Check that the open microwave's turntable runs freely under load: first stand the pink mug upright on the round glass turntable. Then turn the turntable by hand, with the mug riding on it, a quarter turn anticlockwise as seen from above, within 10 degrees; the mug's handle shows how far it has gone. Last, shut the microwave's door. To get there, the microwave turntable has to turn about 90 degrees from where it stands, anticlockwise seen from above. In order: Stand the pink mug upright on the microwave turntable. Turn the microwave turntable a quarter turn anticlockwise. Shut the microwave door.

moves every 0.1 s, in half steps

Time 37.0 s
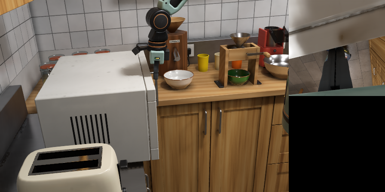C524 R502607519491600500499500600000e576485528

R486500500
hold
hold
hold
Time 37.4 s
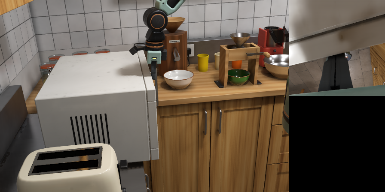C524 R499608519492600500500500600000e575486528

R519484501499500502540
R538468502499500502540
R564448506500500500540
R579436506500500500540
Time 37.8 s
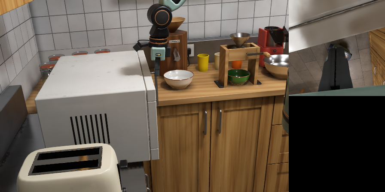C524 R503605519491600500500500600000e580480528

R580434507500500500540
R574440505500500500540
R563450504500500500536
R547462503
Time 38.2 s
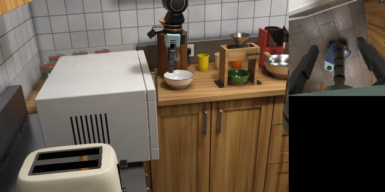C524 R517593521491600500501500600080e592469528

R528476502
hold
hold
R501500498
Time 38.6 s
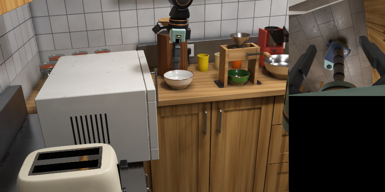C524 R521590521491600500501500600080e595466528

hold
hold
hold
hold
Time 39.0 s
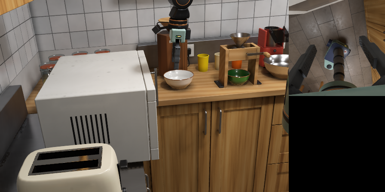C524 R521590521491600500501500600080e595466528

hold
hold
hold
hold
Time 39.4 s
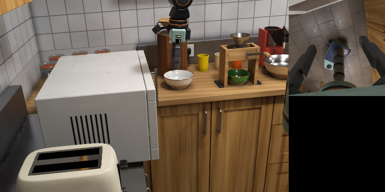C524 R521590521491600500501500600080e595466528

hold
hold
hold
hold
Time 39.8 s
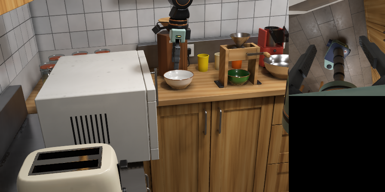C524 R521590521491600500501500600080e595466528

done
